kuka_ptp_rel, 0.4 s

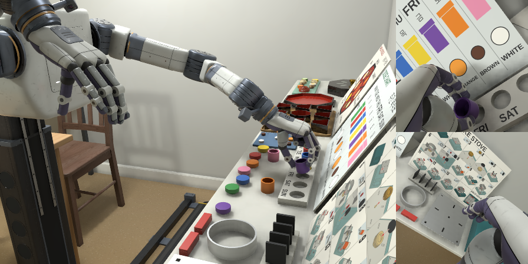R joints 86 80 -59 126 -101 86 -136, 460 -333 301, 0 0 -100, 100 0 0, 96, tips 15 -12 123, 21 106 124, 4 106 125, -13 107 122, -28 104 102. L joints 69 25 -81 74 27 -55 66, 739 109 57, 24 0 -97, -97 0 -24, 26, tips 15 -26 124, 23 -66 125, 6 -68 125, -10 -41 57, -22 -41 51. Torso joints 687. Base. Camera 848 -796 459, -38 87 -33, 92 38 -5

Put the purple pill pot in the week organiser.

R: PTP_REL {A1 0.04, A2 -0.06, A3 0.02, A4 0.06, A5 -0.01, A6 0.09, A7 0.08}
L: PTP_REL {A1 -0.85, A2 -0.49, A3 -0.05, A4 -0.80, A5 -0.96, A6 0.68, A7 0.47}
L: GRIP(11.1)
L: SET_ring({ring_x -0.9, ring_y -1.1, ring_z -0.9})
L: SET_little({little_x -0.4, little_y -1.1, little_z -1.1})
